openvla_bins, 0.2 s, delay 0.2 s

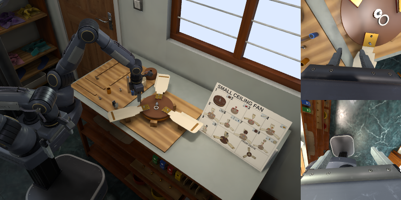R -339 161 991, 1 72 69, -39 64 -66, 110. L -77 -20 1566, 1 71 70, 36 65 -67, 48. Base. Camera 1201, -1 -72 -69

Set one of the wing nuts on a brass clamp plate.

128 128 128 128 128 128 255 103 109 157 127 124 124 112 128 128 128
